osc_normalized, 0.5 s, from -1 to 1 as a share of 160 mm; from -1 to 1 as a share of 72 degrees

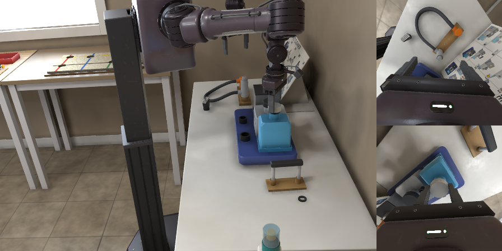R 400 -148 212, 0 1 -100, -71 -70 0, 46. L 422 373 269, 1 0 -100, 94 34 1, 110. Base. Camera -118 -1350 872, 14 86 -49, 98 -20 -8

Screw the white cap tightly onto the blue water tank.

[0.001, -0.009, 0.002, 0.000, 0.000, 0.000, 0.24, 0.000, 0.000, 0.000, 0.000, 0.000, 0.000, -1.00, 0.000, 0.000, 0.000]
